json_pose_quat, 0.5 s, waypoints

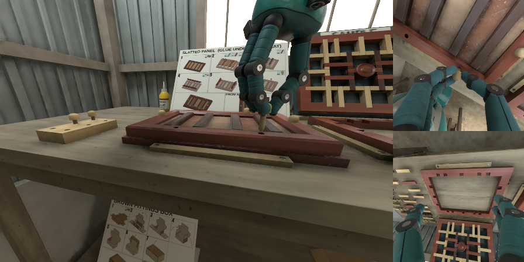R 370 -371 203, 29 -17 -94, 2 98 -17, 126, tips 0 -75 146, 12 74 147, -12 74 147. L 395 -29 78, -5 10 -99, 49 -87 -11, 7, tips 0 12 145, 12 -11 146, -12 -13 147. Base. Head 14 17. Camera 181 23 96, 93 23 -30, 25 -97 0
{"right": {"position": [0.370, -0.371, 0.203], "rotation": [0.148, -0.004, 0.985, -0.087], "gripper": 0.126, "thumb": [0.000, -0.075, 0.146], "index": [0.012, 0.074, 0.147], "middle": [-0.012, 0.074, 0.147]}, "left": {"position": [0.395, -0.029, 0.078], "rotation": [0.054, -0.966, -0.253, 0.013], "gripper": 0.007, "thumb": [0.000, 0.012, 0.145], "index": [0.012, -0.011, 0.146], "middle": [-0.012, -0.013, 0.147]}, "base": [0.000, 0.000, 0.000], "head": [0.248, 0.300]}

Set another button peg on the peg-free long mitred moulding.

{"right": {"position": [0.370, -0.371, 0.202]}, "left": {"position": [0.395, -0.028, 0.057], "gripper": 0.000, "thumb": [0.000, 0.002, 0.141], "index": [0.012, -0.005, 0.143], "middle": [-0.012, -0.001, 0.143]}}
